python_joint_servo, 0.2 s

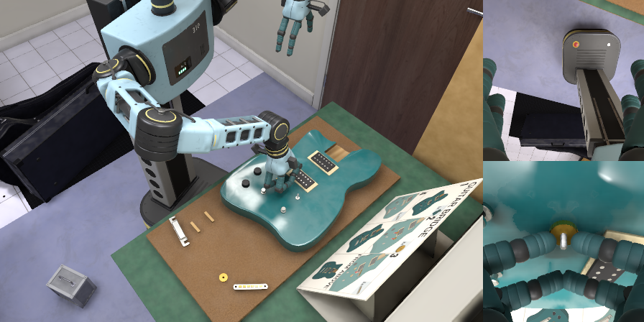R joints 106 30 -122 101 -95 60 167, 514 -114 64, 25 -2 -97, 7 100 0, 10, tips 19 -13 109, 19 13 109, -19 5 107, -19 -6 107. L joints 141 61 -110 123 -57 98 -30, 350 217 300, 0 0 -100, 0 -100 0, 112, tips 19 66 131, 19 -66 131, -19 -66 131, -19 66 131. Torso joints 698. Base. Camera 765 -709 1016, -34 50 -80, 85 53 -3
right.servo_j([1.857, 0.518, -2.123, 1.768, -1.664, 1.054, 2.911])
right.gripper.move(0.010)
right.move_thumb(0.019, -0.013, 0.109)
right.move_index(0.019, 0.013, 0.109)
right.move_middle(-0.019, 0.005, 0.107)
right.move_ring(-0.019, -0.006, 0.107)
left.servo_j([2.453, 1.065, -1.921, 2.140, -0.993, 1.719, -0.525])
left.gripper.move(0.112)
left.move_thumb(0.019, 0.066, 0.131)
left.move_index(0.019, -0.066, 0.131)
left.move_middle(-0.019, -0.066, 0.131)
left.move_ring(-0.019, 0.066, 0.131)
torso.move(0.698)
base.move(0.000, 0.000, 0.000)

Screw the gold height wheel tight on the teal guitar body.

right.servo_j([1.860, 0.542, -2.125, 1.777, -1.642, 1.001, 2.659])
right.gripper.move(0.014)
right.move_thumb(0.019, -0.016, 0.109)
right.move_index(0.019, 0.017, 0.109)
right.move_middle(-0.019, 0.008, 0.107)
right.move_ring(-0.019, -0.009, 0.107)
left.servo_j([2.452, 1.066, -1.922, 2.143, -0.995, 1.717, -0.524])
